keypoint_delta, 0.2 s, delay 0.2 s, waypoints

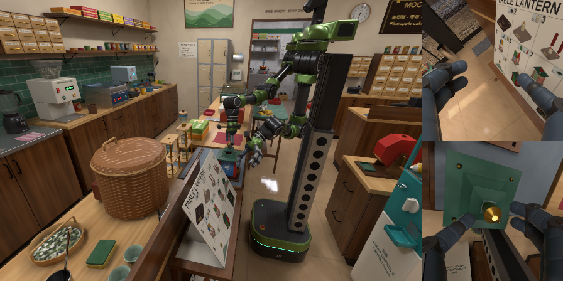R 118 494 1034, -2 96 28, -9 -28 95, 45, tips 0 -32 146, 12 30 146, -12 31 147. L 156 450 729, -45 44 -78, -61 49 62, 65, tips 0 41 145, 12 -40 146, -12 -40 146. Base. Camera 1611, 1 42 91, 100 -1 0

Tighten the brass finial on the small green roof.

R521450570498500500498500500t500500500i500501500m500500499 L500500500496501502502497497t500500500i500500500m500500500 B500500500
